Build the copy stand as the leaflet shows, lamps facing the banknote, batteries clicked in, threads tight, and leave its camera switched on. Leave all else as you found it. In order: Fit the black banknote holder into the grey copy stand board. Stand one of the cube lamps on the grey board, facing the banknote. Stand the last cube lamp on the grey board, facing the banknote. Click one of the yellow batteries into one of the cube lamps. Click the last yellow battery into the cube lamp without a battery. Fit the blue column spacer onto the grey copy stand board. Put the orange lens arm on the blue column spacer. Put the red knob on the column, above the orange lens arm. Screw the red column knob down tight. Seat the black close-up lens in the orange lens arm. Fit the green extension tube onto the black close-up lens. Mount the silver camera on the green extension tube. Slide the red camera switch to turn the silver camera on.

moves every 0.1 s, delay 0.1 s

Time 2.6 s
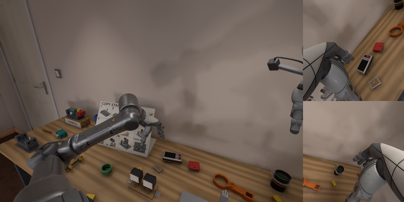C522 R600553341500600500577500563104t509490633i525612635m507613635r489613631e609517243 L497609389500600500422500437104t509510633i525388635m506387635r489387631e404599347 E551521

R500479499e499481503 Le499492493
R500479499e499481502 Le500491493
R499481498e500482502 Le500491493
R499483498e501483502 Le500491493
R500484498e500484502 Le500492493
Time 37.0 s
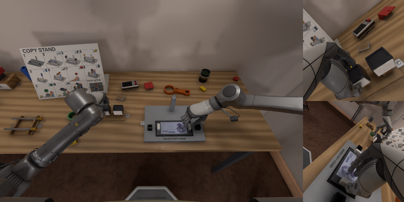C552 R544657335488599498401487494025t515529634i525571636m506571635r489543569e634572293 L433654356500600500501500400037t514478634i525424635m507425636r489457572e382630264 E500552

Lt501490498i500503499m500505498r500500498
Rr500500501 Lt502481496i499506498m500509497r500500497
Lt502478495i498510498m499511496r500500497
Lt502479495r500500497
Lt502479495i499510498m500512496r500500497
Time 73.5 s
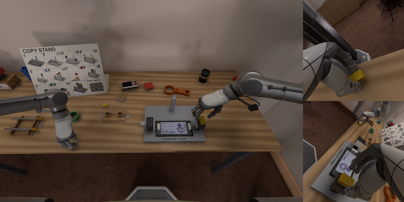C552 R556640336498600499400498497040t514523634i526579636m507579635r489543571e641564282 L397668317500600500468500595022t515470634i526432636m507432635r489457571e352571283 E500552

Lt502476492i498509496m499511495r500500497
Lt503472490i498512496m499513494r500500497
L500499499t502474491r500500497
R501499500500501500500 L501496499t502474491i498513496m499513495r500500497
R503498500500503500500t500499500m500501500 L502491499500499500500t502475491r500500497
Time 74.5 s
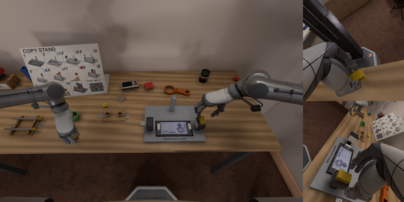C552 R561638339498600499402498520046t514520634i526582636m507582635r489543571e644560277 L406655319500600501454500589018t516467634i525432635m506433635r489455562e351565283 E500552

R513492507500519500500 L544478507500482500500t502475491r500499498e506498512
R512492507500519500500 L548485508499481499500t502475491r500499499e508502515
R512492506501519499500 L552489509499481499500t502475491e511507518
R512493506501519499500 L553492509500481499500t502475491r500499500e512510518
R512492506500519500500 L554493509501481499500t501475491
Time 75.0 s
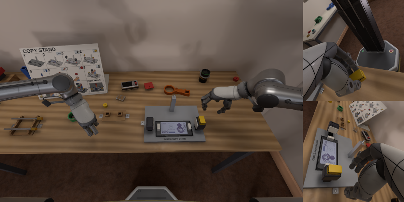C552 R567634343499600500415499553046t514520634i526582636m507582635r489543571e647556269 L432647324499600500426500568018t516467634i525432635m506433635r489454560e355566290 E500552

R513493506500518500500 L554493508501481499500t501475491
R513493507501518500500 L554493509500481499500t501475491
R512492507501519500500 L554493509500481499500t501475491
R512492506500519500500 L553493509501481499500t501475491
R512492506500519499500 L554493508501481499500t501475491
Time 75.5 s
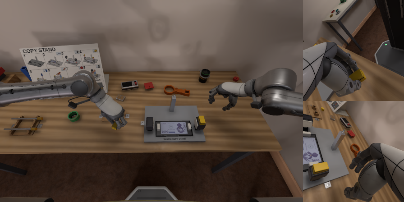C552 R574630347498600500439499579046t514520634i526582636m507582635r489543571e648556264 L460643329499600499408499538018t516467634i525432635m506433635r489453560e364573301 E500552

R512492507500519499500 L554493508501481499500t501475491
R511493507500519500500 L552494508501482499500t501475491
R511493507500519500500 L550495508501482499500t501475491
R512492507500519499500 L543498507501484499500t501475491
R512492506500518499500 L533501505501488499500t501475491
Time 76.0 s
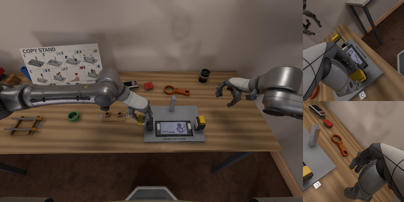C552 R581626351499600500470500595046t514520634i526582636m507582635r489543571e648559262 L487641334499600499400500506018t516467634i525432635m506433635r489453560e379584311 E500552

R511491506501518499500 L521503503501492500500t501475491
R511492506500519499500 L511504501t500475491
R511492507500519500500 L504503499501499499500t500475491
R511492507500518499500e497504510 L500502499t500475491
R510492506500517499500 Lt500475491
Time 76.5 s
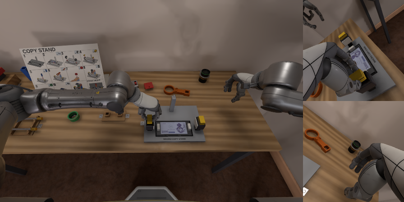C552 R588622356499600500504500600046t514520634i526582636m507582635r489543571e647561265 L493642335500600500400500499018t516467634i525432635m506433635r489453560e384589313 E500552

R508493505500515499500 Lt500475491m500513494
R506495503500511499500 Lt500475491
R504496501500507500500 Lt500475491
R502497500500504500500 Lt500475491
Lt500475491
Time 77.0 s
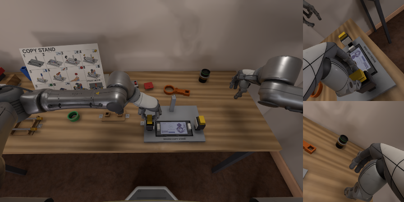C552 R591620358499600500523500597046t514520634i526582636m507582635r489543571e647562267 L493642335500600500400500499018t516467634i525432635m507433635r489453560e384589313 E500552

Lt500475491
Lt500475491
Lt500475491
Lt500475491
Lt500475491
L498499499t500475491
Lt500475491
Lt500475491
Lt500475491
Lt500475491
Lt499475491
L500501499501500499500t499475491
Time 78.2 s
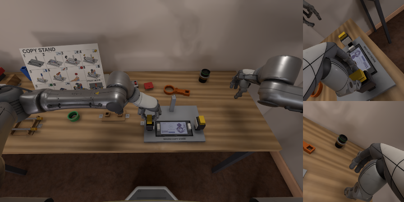C552 R591620358499600500523500597046t514520634i526582636m507582635r489543571e647562267 L493642335500600500400500499018t516467634i525432635m507433635r489453560e384589313 E500552

L500503499501501498500t499475491
L499504499t499475491
L499504499t499475491
L499504499t499475491
L499504499t499475491
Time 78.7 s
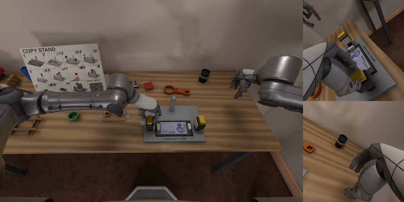C552 R591620358499600500523500597046t514520634i526582636m507582635r489543571e647562267 L493645335502600501400502500018t516467634i525432635m507433635r489453560e384590312 E500552

L499504498t499475491
L499504498t499475491
L499506499t499475491
L499508499t499475491
L499509499t499475491
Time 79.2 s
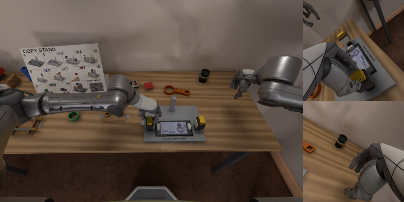C552 R591620358499600500523500597046t514520634i526582636m507582635r489543571e647562268 L494646335502600501400502500018t516467633i525433635m507433635r489453560e384591312 E500552

L499511499t499475491i499512496
L498512500t503474491i498512496
L498513500t503474490
L499500500500500500500t503473491
L499499499t503473491
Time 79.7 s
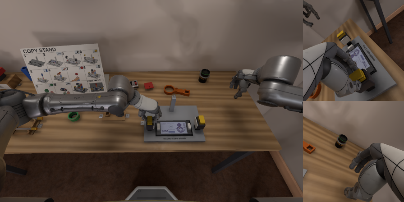C552 R591620358499600500523500597046t514520634i526582636m507582635r489543571e647562268 L494646336502600501400502500018t516468633i525433635m507434634r489453560e384591312 E500552

Lt503473490
Lt503474491
Lt503474491
Lt503474491
L499499499t503474491
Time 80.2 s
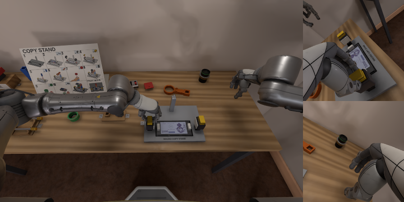C552 R591620358500600500523500597046t514520634i526582636m507582635r489543571e647562267 L494646335502600501400502500018t516468634i525433635m507433634r489453560e384591312 E500552

Lt503474491
Lt503474491
Lt503474491
Lt503474491
L499500499t501486496i499506498m499506498
L499501499t500500499i500501500m500501500
Lt500501500i500499500m500499500
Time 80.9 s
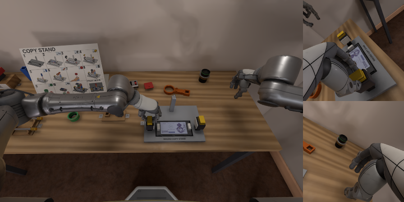C552 R591620358499600500523500597046t514520634i526582636m507582635r489543571e647562267 L494646335502600501400502500019t516468634i525433635m507433634r489453560e384591311 E500552

hold
L498498499t500499500i500499500m500499500
L498494499499499500500t500500499i500498500m500499500
L494488502500498500500t500503500i500496500m500496500
L487482506500495500500t499507500i500492500m500490500r500502504
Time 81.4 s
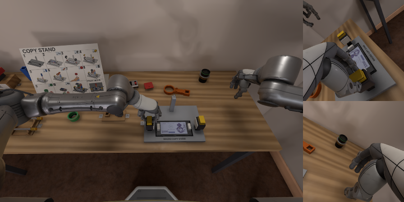C552 R591620358499600500523500597046t514520634i526582636m507582635r489543571e647562267 L493645335502600500400502499023t515470633i525430635m507431635r489453560e383590311 E500552

L477481510500492500500t498509500i500489500m500488500r500501505
L467482515500489500500t498510500i500489500m500489500r500501506
L459486520500486500500r500501506
L455492523499484500500m499497501r500501505
L453499524499483501500r500501504
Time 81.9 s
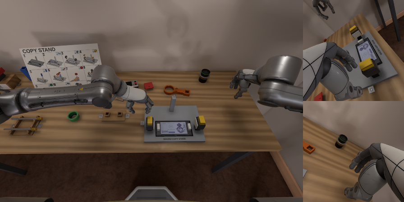C552 R591620358499600500523500597046t514520634i526582636m507582635r489543571e647562267 L477636343502600501402502480049t513482634i525416635m507416635r489455568e369582303 E500552

L452505524500483501500r500501502
L452508525500483501500
L452510524500483501500
L455509523500484500500
L460508520500486500500
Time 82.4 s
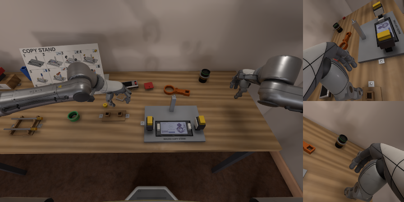C552 R591620358499600500523500597046t514520634i526582636m507582635r489543571e647562267 L452639357501600500413501450051t513483634i525416635m506416636r489457571e359579291 E500552

L469506515500489501500
L479504510500493501500
L489502505500496500500
L496500502
hold
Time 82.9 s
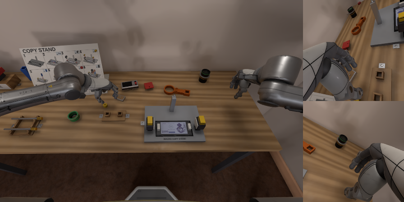C552 R591620358500600500523500597046t514520634i526582636m507582635r489543571e647562267 L439642363501600499422500438051t513483634i525416635m506416636r489457571e357578288 E500552

L500499499
hold
hold
hold
L501499499
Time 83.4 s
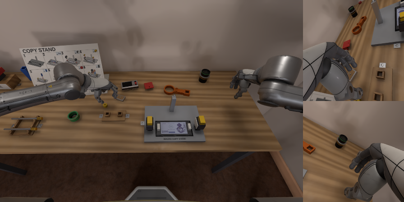C552 R591620358500600500523500597046t514520634i526582636m507582635r489543571e647562267 L439642364501600499422500438051t513483634i525416635m506416636r489457571e357578288 E500552

hold
hold
hold
B501502500
B504510500
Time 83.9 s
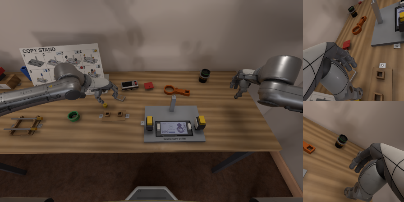C552 R591620358500600500523500597046t514520634i526582636m507582635r489543571e647562267 L440642364501600499422500438051t513483634i525416635m506416636r489457571e357578288 E500552

B508520500
L496501500500500500500 B512531500
B515541501
B518548501
B521554500
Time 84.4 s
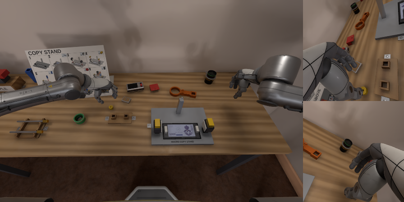C552 R590620358499600500523500597046t514520634i526582636m507582635r489543571e643562269 L439642364500600499422500438051t513483634i525416635m506416636r489457571e353578289 E500552

B523559500
B524561500
B524562501
B523560501
B522557501
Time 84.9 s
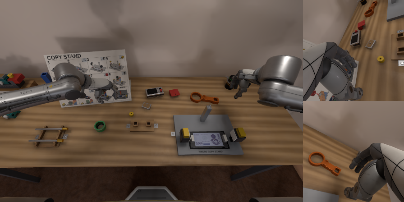C552 R591620358500600500523500597046t514520634i526582636m507582635r489543571e644562268 L440642363500600499422500438051t513483634i525416635m506416636r489457571e354578289 E500552

B520551500
B517544500
B514536501
B510526501
B506516500
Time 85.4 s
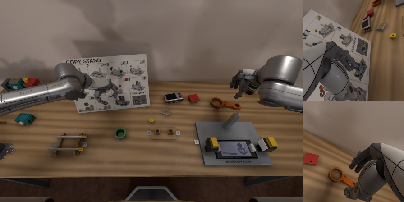C552 R592620357500600500523500597046t514520634i526582636m507582635r489543571e647562267 L440642363501600499422500438051t513483634i525416635m506416636r489457571e357578288 E500552

hold
hold
hold
hold
hold
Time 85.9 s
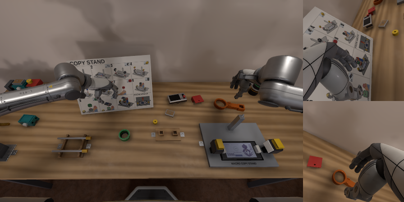C552 R591620358499600500523500597046t514520634i526582636m507582635r489543571e646562267 L439642364500600499422500438051t513483634i525416635m506416636r489457571e356578288 E500552

hold
hold
hold
hold
hold
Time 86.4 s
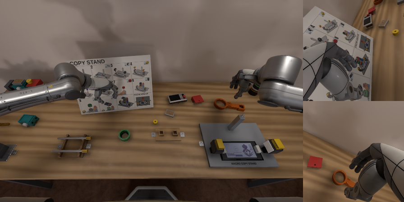C552 R591620358500600500523500597046t514520634i526582636m507582635r489543571e647562267 L440642364500600499422500438051t513483634i525416635m506416636r489457571e357578288 E500552

L493499498500498500500
L485499498500496500500
L474498496500494500500
L464498494500491500500
L454498493500488500500
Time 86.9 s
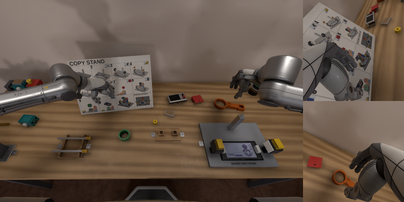C552 R591620358499600500523500597046t514520634i526582636m507582635r489543571e647562267 L432642363500600499426500432051t513483634i525416635m506416636r489457571e352575281 E500552

L448498493501486500500
L445497493500486500500
L445497493500486500500
L446498493500485501500
L448498496500485501500
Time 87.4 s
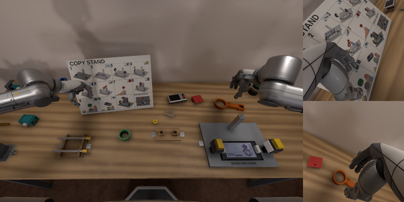C552 R591620358500600500523500597046t514520634i526582636m507582635r489543571e647562267 L404641359501600500446500416051t513483634i525416635m506416636r489457571e344565265 E500552

L452497503500486501500
L456497513500486500500
L463497526500486500500
L470497537500485501500
L475497544500485501500
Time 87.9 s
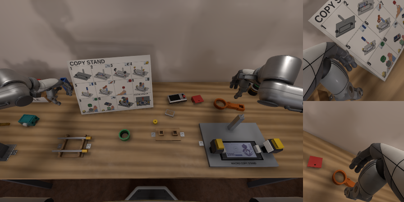C552 R591620358500600500523500597046t514520634i526582636m507582635r489543571e647562268 L380640367501600499471500404051t513483634i525416635m506416636r489457571e344564265 E500552

L477497548501486501500
L477496549501486501500e516517536
L478497548501486501500
L479498547501486501500
L481500544501487501500
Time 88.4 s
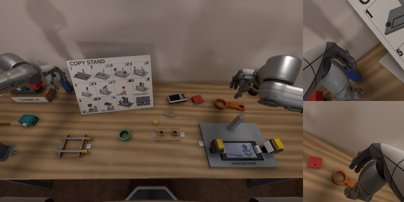C552 R591620358500600500523500597046t514520634i526582636m507582635r489543571e647562267 L366639392501600499497500400051t513483634i525416635m506416636r489457571e353573283 E500552

L485502536501489502500
L490504525500492502500
L495505514
L498505506501498501500
hold
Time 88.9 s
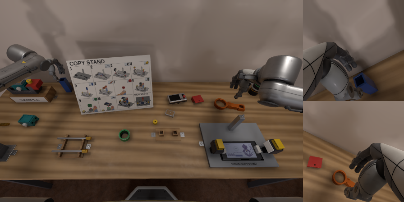C552 R591620357500600500523500597046t514520634i526582636m507582635r489543571e647562267 L359641407501600499512499401051t513483634i525416635m506416636r489457571e361578294 E500552

hold
hold
L501502498500501500500
L501506496500502500500t500498501i501501501m500502500
L500512496500503500500t501495501i501504501m500506500
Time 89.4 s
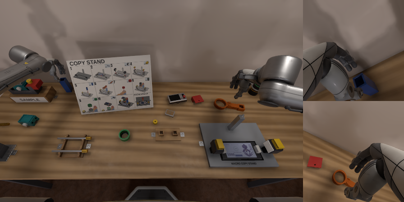C552 R591620358500600500523500597046t514520634i526582636m507582635r489543571e647562267 L359643407500600500512500401051t513483634i525416635m506416636r489457571e361578294 E500552

L500517496
L500517497t501495500i500506500m500506500
L501512499t501495500i500507500m500506500
L500505499501500501500t501495500i500507500m500506500
Lt501495500i500507500m500506500
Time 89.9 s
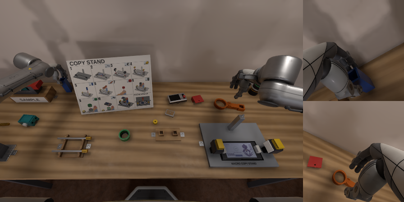C552 R591620358500600500523500597046t514520634i526582636m507582635r489543571e647562267 L360650406500600500509500400035t514476634i526424636m506425636r489457571e362582294 E500552

Lt501495500i500507500m500506500
Lt500499499i500503499m500501499
Lt501490498i499505498m500504498r500500499
Lt502481495i498508497m500507496r500500497
Lt502476493i498510497m500510496
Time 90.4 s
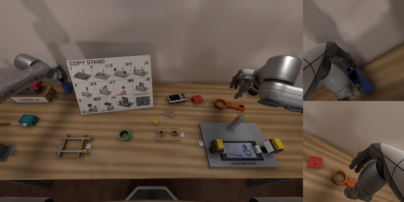C552 R591620358500600500523500597046t514520634i526582636m507582635r489543571e647562267 L359651406499600500509500400029t515474634i526429635m506429635r489457570e362582294 E500552

Lt502477494i498511497r500500497
Lt502478494r500500497
Lt502478494r500500497
Lt502478494r500499497
Lt502478494r500499497
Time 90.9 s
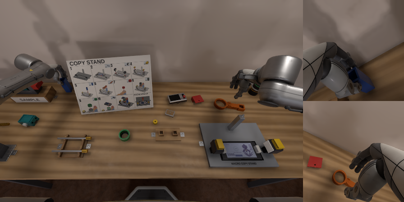C552 R591620358500600500523500597046t514520634i526582636m507582635r489543571e647562267 L359651406499600500509500400027t515473634i525429635m507429635r489456565e362582294 E500552

L500497499t502478494r500499497
L501492499500501500500t502478494r500499497
L501484499500502500500t502478494
L500475498500504500500t502478494r500499498
L503467494500506500500t501478494r500499499
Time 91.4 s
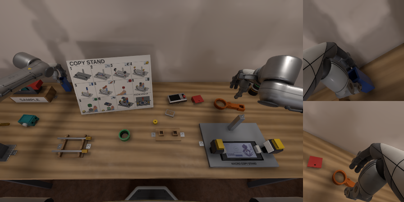C552 R591620357500600500523500597046t514520634i526582636m507582635r489543571e647562267 L359646406499600500507500400027t515473634i525429636m507429635r489455561e360579293 E500552

L507464489500508500500t501478494
L511467480500510500500t501478494e485478487
L517474471500511499500t501478494i499511497e482478478
L522482463499512499500t501478494e482480473
L525487458499512499500t501478494
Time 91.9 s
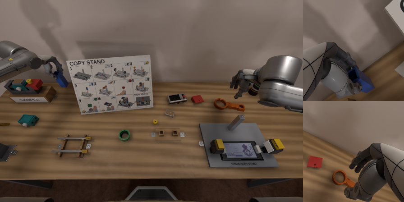C552 R591620357500600500523500597046t514520634i526582636m507582635r489543571e647562267 L365631397499600501490501400027t515473634i526429636m507429635r489454560e351567282 E500552

L527490455499512499500t501478494
L527491455499512499500t501478494
L527491455500512499500t501478494
L527492454499512499500t501478494
L528491454499512499500t501478494
